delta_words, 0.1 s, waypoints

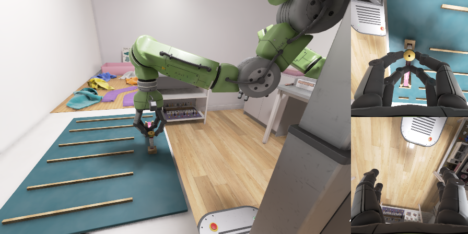R 386 234 738, 0 100 0, -89 0 -46, 126, tips 18 -74 147, 18 74 147, -18 74 147, -18 -74 147. L -83 288 478, 0 100 0, -96 0 -30, 17, tips 18 15 146, 18 -17 146, -18 -4 146, -18 6 146. Base. Camera 370, 1 44 90, 100 -2 0

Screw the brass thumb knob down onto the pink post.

R left 1 L right 5 cw 15 close 15t500486494i500521491m500523486r500477487 B500500500
